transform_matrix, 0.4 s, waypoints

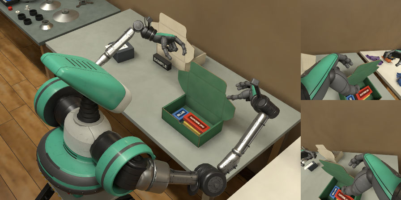R 650 -174 1084, -15 83 -54, 98 19 3, 63, tips 15 6 125, 24 84 125, 6 85 125, -10 40 66, -21 39 60. L 646 167 1086, -15 -83 -54, -98 20 -4, 61, tips 15 -10 125, 24 -86 126, 6 -86 126, -10 -40 66, -21 -39 60. Base. Camera -352 -783 2066, 49 55 -68, 75 -66 1
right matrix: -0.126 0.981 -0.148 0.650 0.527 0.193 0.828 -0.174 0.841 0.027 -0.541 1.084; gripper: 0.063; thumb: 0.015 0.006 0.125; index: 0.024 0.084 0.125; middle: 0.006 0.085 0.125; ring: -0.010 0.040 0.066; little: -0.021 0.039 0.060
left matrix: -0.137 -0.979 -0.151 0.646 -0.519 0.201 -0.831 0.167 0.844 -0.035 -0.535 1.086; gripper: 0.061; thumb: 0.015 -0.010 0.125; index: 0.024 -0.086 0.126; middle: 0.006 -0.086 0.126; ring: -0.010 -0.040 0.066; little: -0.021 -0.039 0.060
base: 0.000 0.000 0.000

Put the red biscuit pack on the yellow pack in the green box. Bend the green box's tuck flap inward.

right matrix: -0.150 0.977 -0.151 0.678 0.496 0.206 0.843 -0.139 0.855 0.052 -0.516 1.085; gripper: 0.052; thumb: 0.015 0.013 0.125; index: 0.024 0.076 0.125; middle: 0.006 0.077 0.125; little: -0.021 0.039 0.059
left matrix: -0.160 -0.975 -0.155 0.675 -0.488 0.214 -0.846 0.133 0.858 -0.060 -0.510 1.088; gripper: 0.043; thumb: 0.015 -0.019 0.124; index: 0.024 -0.077 0.125; middle: 0.006 -0.076 0.125; ring: -0.010 -0.040 0.064; little: -0.021 -0.040 0.059
